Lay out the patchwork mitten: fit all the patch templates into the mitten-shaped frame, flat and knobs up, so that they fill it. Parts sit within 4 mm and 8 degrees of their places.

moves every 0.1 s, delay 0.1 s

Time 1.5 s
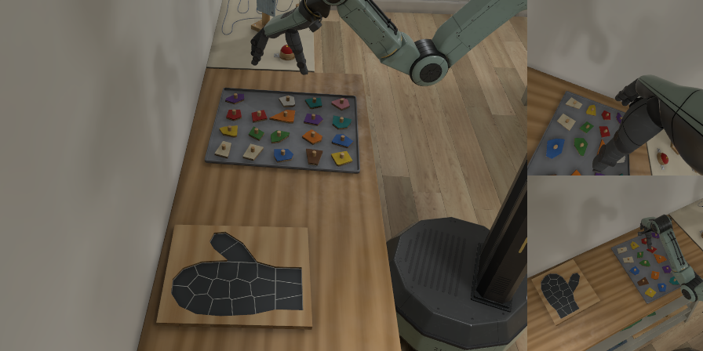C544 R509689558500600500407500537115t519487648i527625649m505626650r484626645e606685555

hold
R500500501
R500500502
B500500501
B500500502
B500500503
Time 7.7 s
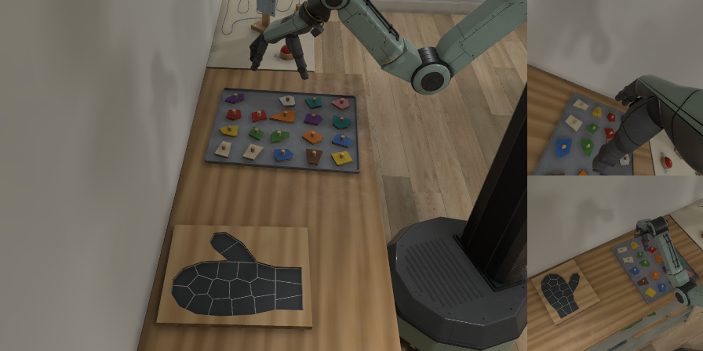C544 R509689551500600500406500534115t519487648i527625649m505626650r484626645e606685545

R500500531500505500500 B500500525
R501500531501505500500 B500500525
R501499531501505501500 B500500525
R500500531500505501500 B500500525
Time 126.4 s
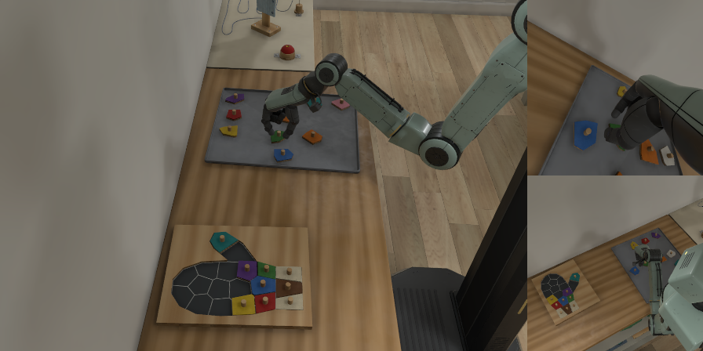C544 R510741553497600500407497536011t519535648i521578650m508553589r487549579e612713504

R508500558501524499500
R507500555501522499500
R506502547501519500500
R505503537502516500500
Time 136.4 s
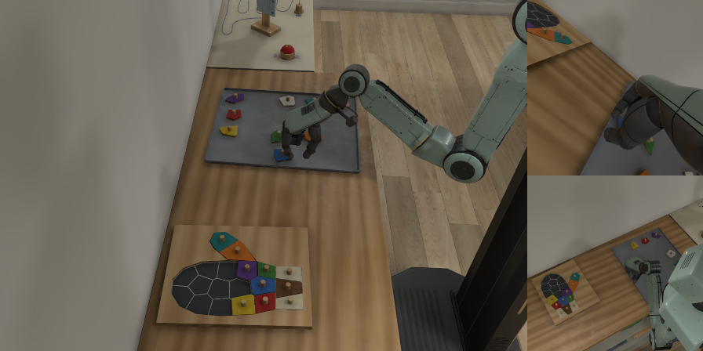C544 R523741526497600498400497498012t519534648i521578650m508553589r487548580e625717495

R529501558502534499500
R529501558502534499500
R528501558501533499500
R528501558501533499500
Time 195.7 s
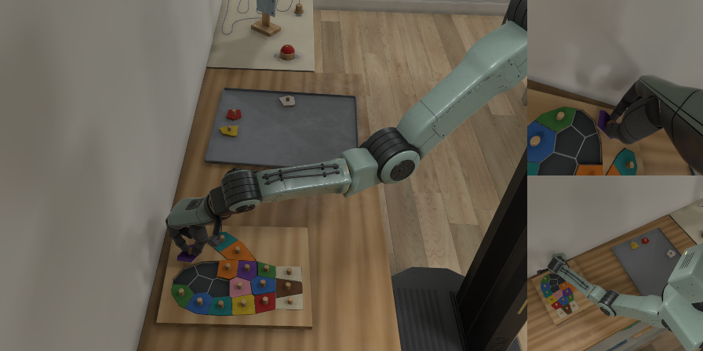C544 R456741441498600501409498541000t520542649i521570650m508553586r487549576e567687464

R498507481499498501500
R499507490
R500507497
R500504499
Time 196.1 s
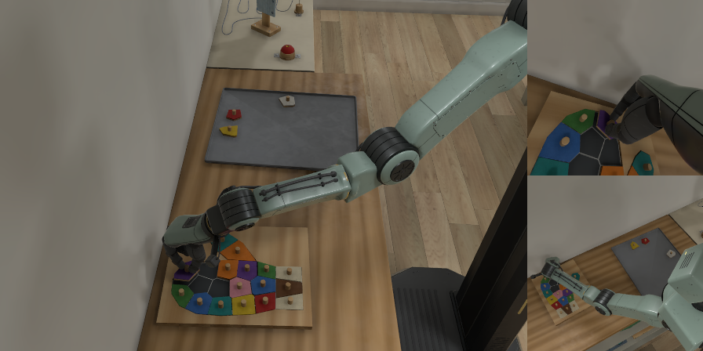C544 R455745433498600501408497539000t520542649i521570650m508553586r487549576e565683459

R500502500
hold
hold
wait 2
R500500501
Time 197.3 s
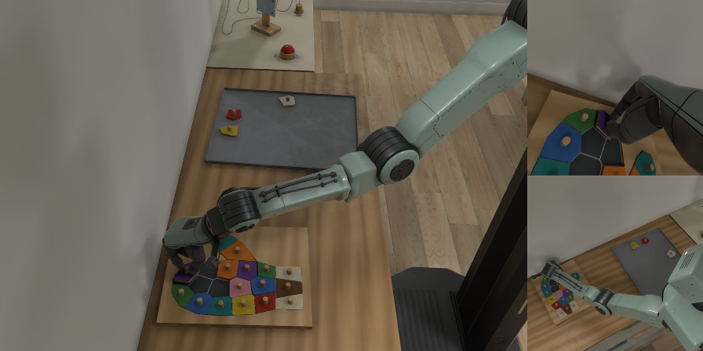C544 R455746433498600501408498539000t520542649i521570650m508553586r487549576e564682459

R499505499
R500504500500500500500
R499503500
R498502499
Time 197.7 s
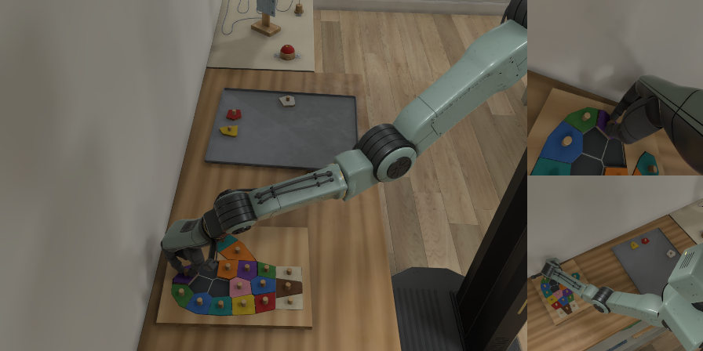C544 R454748433500600501407500538000t520542649i521570650m508553586r487549576e563680459

R498501499i500499500
R499501499t500501500
R499501500t500499500i500500499
Ri500501500
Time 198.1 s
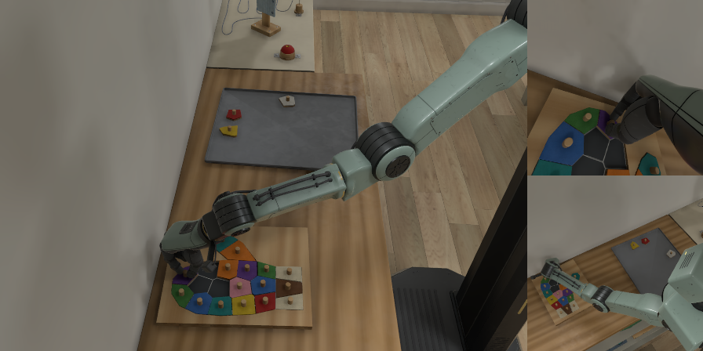C544 R454749433500600501407499538000t520542649i521570650m508553586r487549576e562679458

Rt500499500
Rt500499500i500502500
Rt500497500i499503500
Rt500497500i499502500
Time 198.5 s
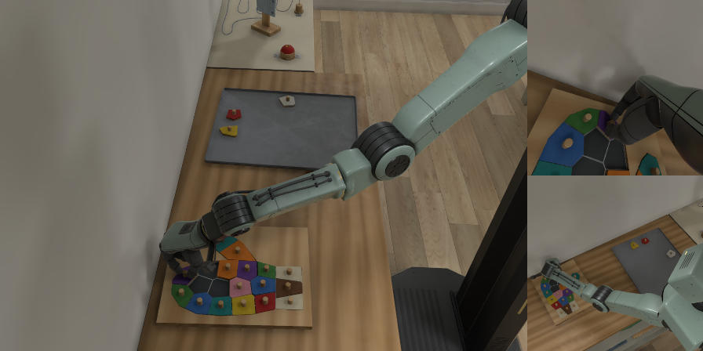C544 R453749433500600501407499538003t519540649i521571650m508553586r487549576e562678458

Rm500500502r500500502
R500499500i500501500r500500503
R500496500t500497500i499504500m500500502
R500492501m500500502r500500502
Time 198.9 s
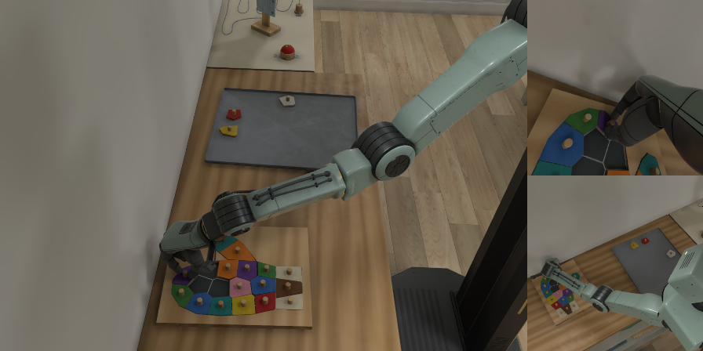C544 R453749433500600501407499538006t519538649i521573650m508553587r487549578e562678458

R501488504
R502485509i500502500
R503486522500499500500
R504489536500498500500
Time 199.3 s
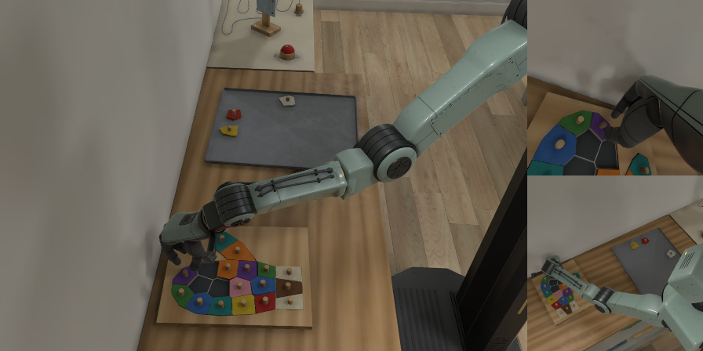C544 R454744435499600501407499538011t519535649i521577650m508553589r487549579e563681460

R506495550500498500500
R507499559500498500500
R508501562500498499500
R508500563500497499500
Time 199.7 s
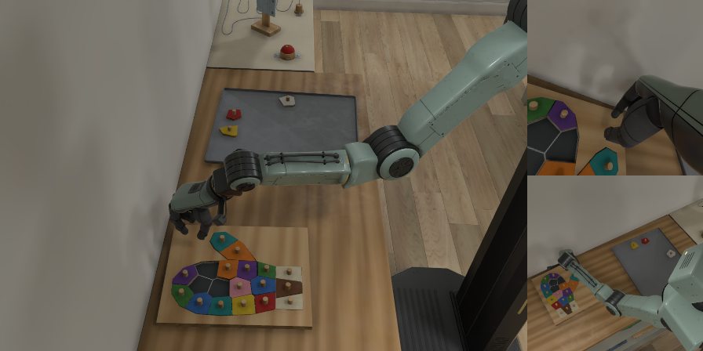C544 R457741459499600501406499535011t519535649i521578650m508553589r487549579e570691471

R508500563500497500500
R508501562500498500500
R507501562500498500500
R507500563501498500500
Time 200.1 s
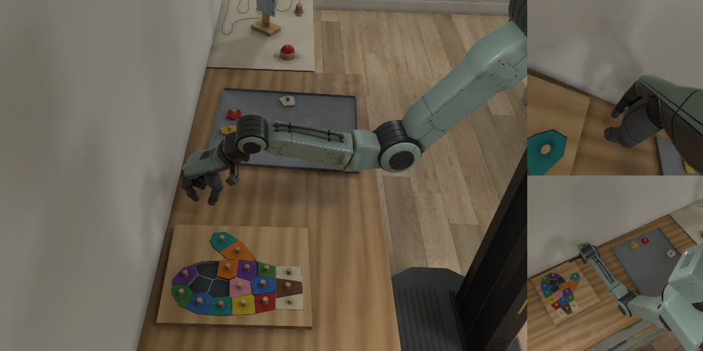C544 R461741483499600500405499531011t519535649i521578650m508553589r487549579e576698485

R507500563501498500500
R508500562500498500500
R508500562500498500500
R508500562500498500500
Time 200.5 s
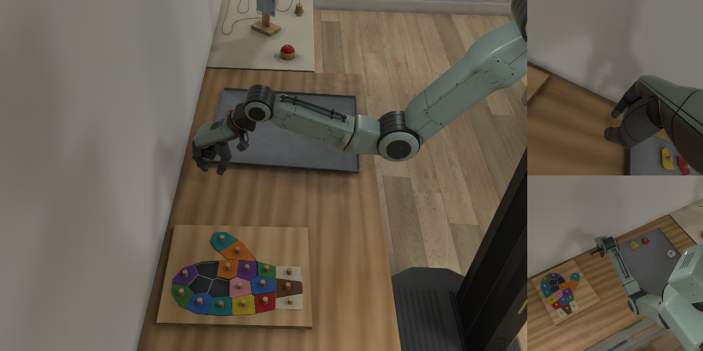C544 R464741511499600501404499528011t519535649i521578650m508553589r487549579e579700497

R508500562500497500500
R507500562
R507500562501498501500
R508499562501498501500
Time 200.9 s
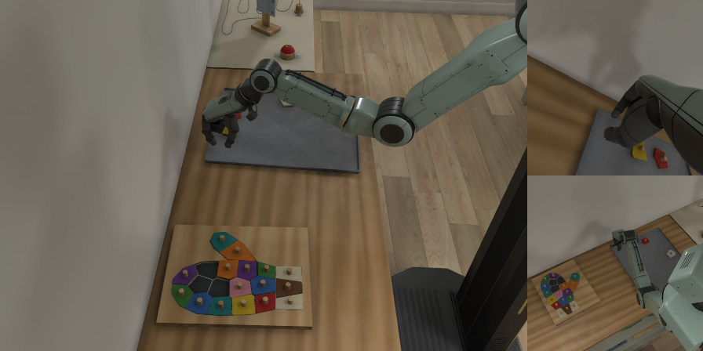C544 R469741542499600500403499524011t519535649i521578650m508553589r487549579e580699509

R508500562500498500500
R508500562500498500500
R507500558500498501500
R507500553500498501500
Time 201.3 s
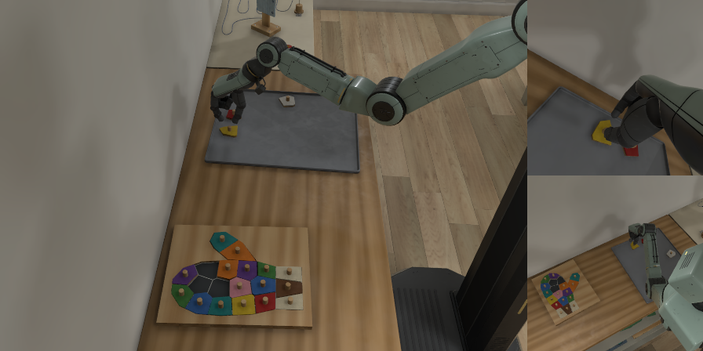C544 R473741570498600500402498520011t519535649i521578650m508553589r487549579e578693522

R506501544
R504503533501499500500
R502504520
R501503511
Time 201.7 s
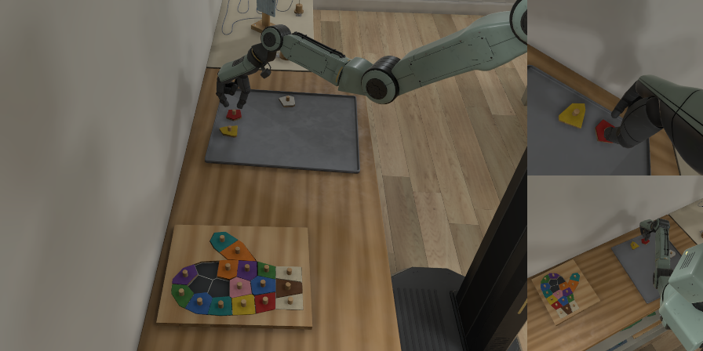C544 R475742587498600500402498517011t519535649i521578650m508553589r487549579e576685534

hold
R500501501
hold
hold
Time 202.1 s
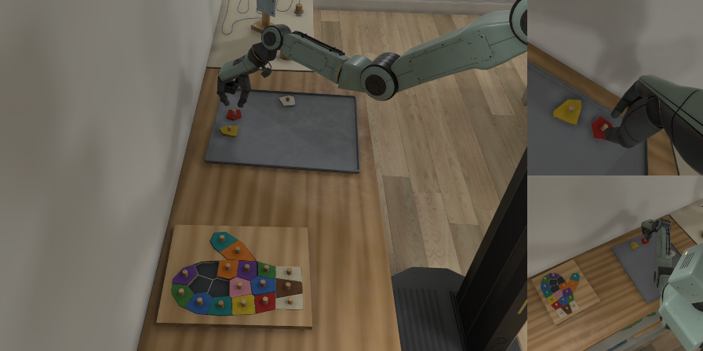C544 R476743589498600500402498518011t519535649i521578650m508553589r487549579e576684536

hold
R500500499
hold
R500500499
R500500499
hold
R500500499
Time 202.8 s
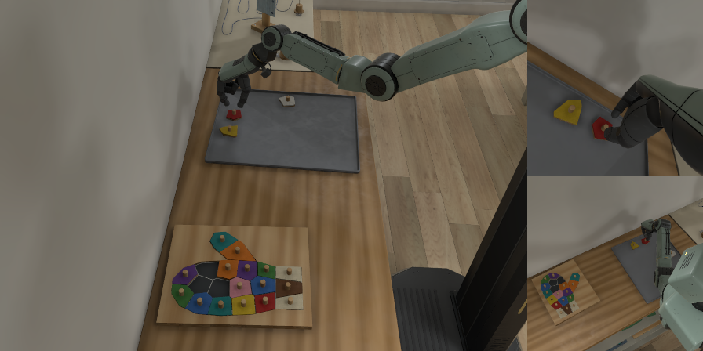C544 R475743589498600501402498518011t519535649i521578650m508553589r487549579e576684536

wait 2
R501505500t500506499i500497500
R501511501t500507499i500495500
R501514501
R500512501t500504500i500495500
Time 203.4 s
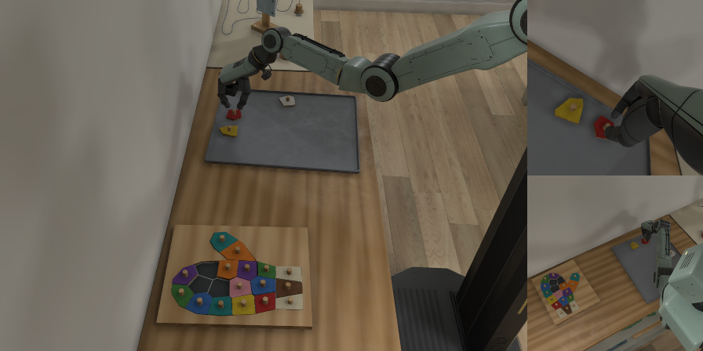C544 R476745589498600501402498518008t519538649i521576650m508553589r487549579e576684536

R500509500t500503500i500495500
R500505500t500501500i500498500
R500503500i500498499m500500498r500500498
Rt500503499i500497499m500500497r500500497
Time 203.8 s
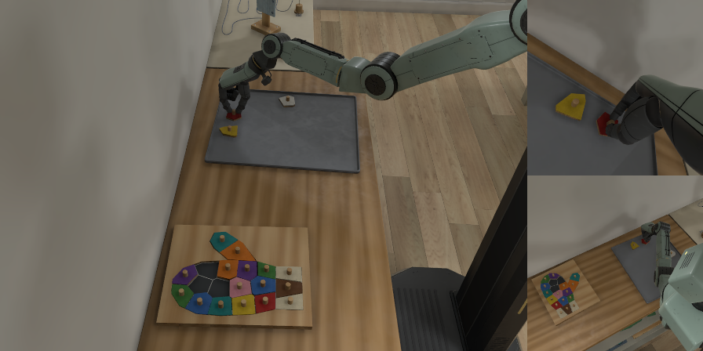C544 R476750589498600501402498518000t519542649i521571651m508553589r487549579e575684536

hold
hold
Rm500500499r500500499
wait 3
R500496500
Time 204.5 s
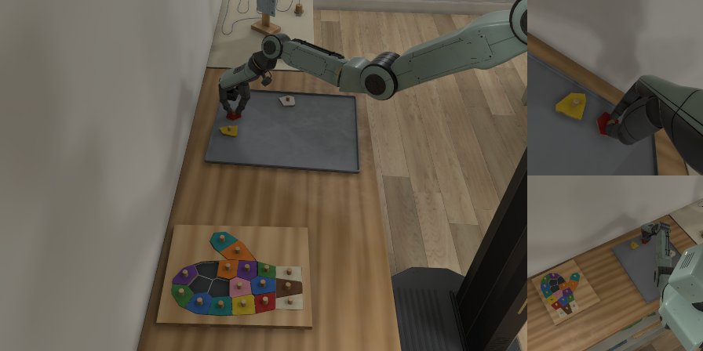C544 R476750589498600501402498518000t519543648i521570650m508553586r487549576e575683536

R500491500
R500486497
R500483491
R499484478500501500500
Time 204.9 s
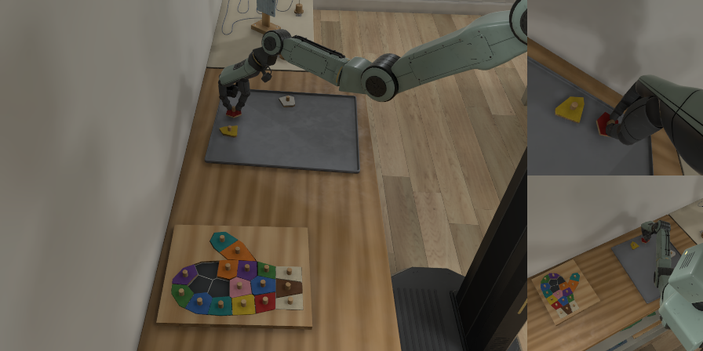C544 R476745588497600501402497518000t519543648i521570650m508553586r487549576e576684535

R498488465499503500500
R497493453499504500500
R497497445500504500500
R497500441500504499500
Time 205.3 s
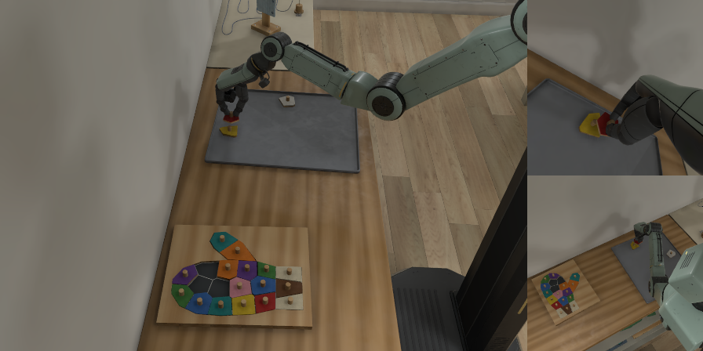C544 R475741574497600500402497521000t519543648i521570650m508553586r487549576e579692526

R497501440500504499500
R497501441500504500500
R497500441499504500500
R496500441499504500500
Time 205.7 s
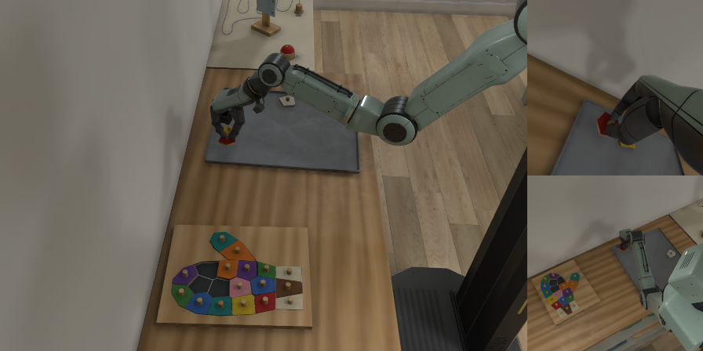C544 R473741548497600501404497528000t519543648i521570650m508553586r487549576e583700511

R496500441500504499500
R497500440500504499500
R497500441500504500500
R497501441499504500500
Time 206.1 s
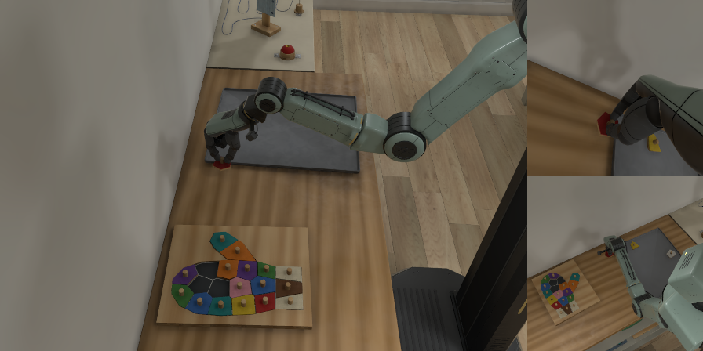C544 R471741518497600501406497535000t519543648i521570650m508553586r487549576e585703499

R497499441499504500500
R497499441500504500500
R497500441500504500500
R496500441499504500500t501502500
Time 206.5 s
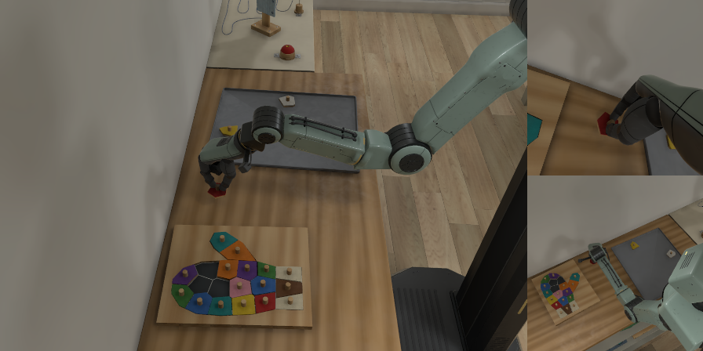C544 R469741492497600501409497541000t519543648i521570650m508553586r487549576e584703489

R497500441499504499500
R497499441500504499500
R497499441500504500500
R497500441500504500500
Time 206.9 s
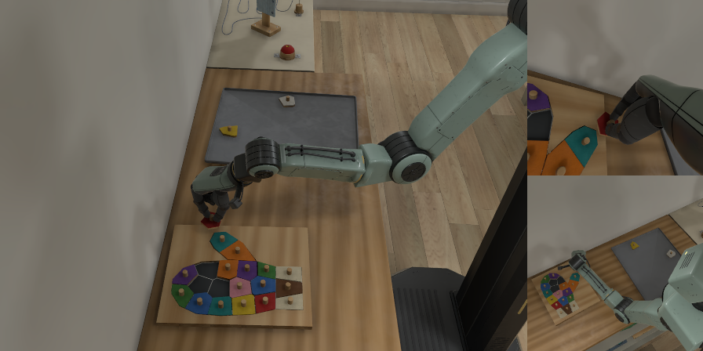C544 R467740466498600501412497547000t520542649i521570650m508553586r487549576e580700477

R497500442500504500500
R497500445499504500500
R497501449499504500500
R498504458500503500500
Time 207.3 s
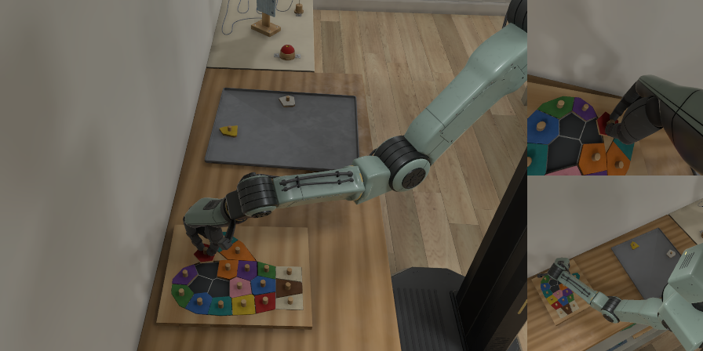C544 R465741444498600501415497552000t520542649i521570650m508553586r487549576e574692464

R499506469500502500500
R499508481
R499508490
R500506496
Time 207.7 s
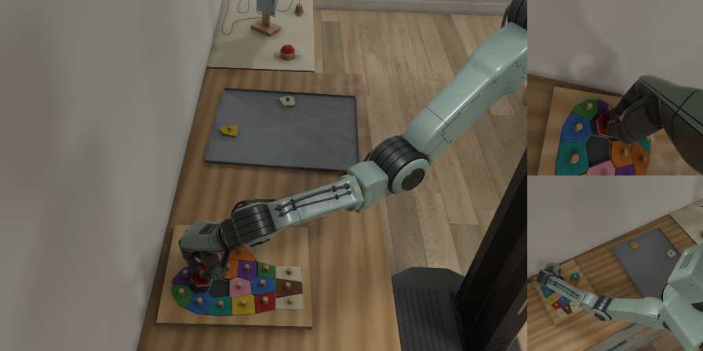C544 R464744429498600502417497555000t520542649i521570650m508553586r487549576e569685455

R500503499
R500502500
R500501500500501501500
hold
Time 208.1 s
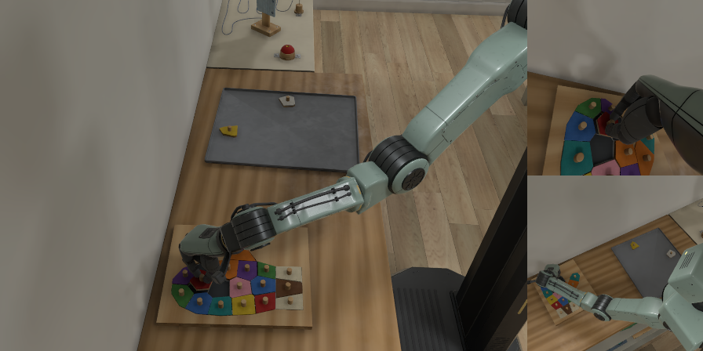C544 R464745428498600501417498555000t520542649i521570650m508553586r487549576e569684454

R500500500500500500500
R500500501
hold
hold
hold
